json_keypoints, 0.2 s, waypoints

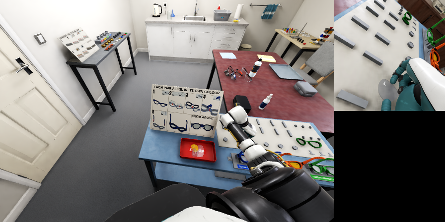R 278 -655 13, 0 0 -100, -59 -81 1, 19, tips 17 22 107, 17 70 108, 6 44 65, -10 41 58, -22 41 53. Base. Head -23 47. Camera 64 -37 714, 63 -26 -73, -39 -92 0
{"arm": {"points": [278.4, -654.1, 133.4, 289.6, -638.8, 13.3, 266.3, -670.5, 13.5], "thumb": [16.6, 22.4, 106.8], "index": [17.3, 69.6, 108.3], "middle": [6.1, 43.9, 64.7], "ring": [-10.2, 41.0, 57.8], "little": [-21.7, 41.3, 52.5]}, "base": [0.0, 0.0, 0.000], "head": [-0.400, 0.822]}

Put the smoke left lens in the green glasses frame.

{"arm": {"points": [280.3, -657.1, 160.1, 287.9, -646.7, 40.2, 274.7, -667.6, 40.1], "thumb": [16.7, 24.7, 105.4], "index": [18.0, 64.4, 106.6], "middle": [6.1, 44.9, 63.9], "ring": [-10.1, 42.9, 56.9], "little": [-21.3, 40.9, 52.9]}}
